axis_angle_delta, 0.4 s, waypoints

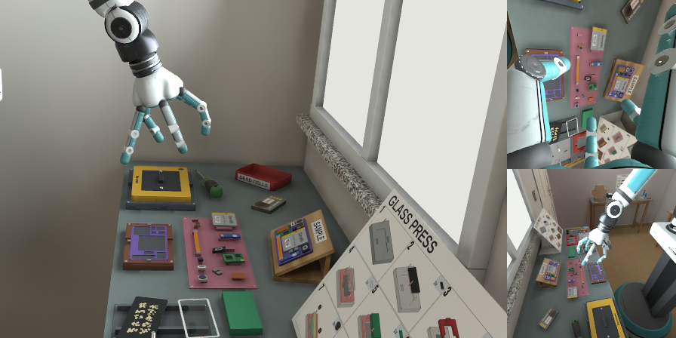R 564 95 229, 41 13 -91, 73 -64 24, 100, tips 0 -59 146, 113 -36 129, 34 47 147, -34 47 147, -113 -36 129. Camera 698 -1165 615, 2 94 -33, 100 1 9

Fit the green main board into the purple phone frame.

position: 0.7 -1.7 -1.7; rotation: -0.88 0.48 0.00 4.9; gripper: 10.1; thumb: 0.0 -0.1 0.1; index: -0.1 0.0 0.0; middle: 0.0 0.1 0.0; ring: 0.0 0.1 0.0; little: 0.1 0.0 0.0
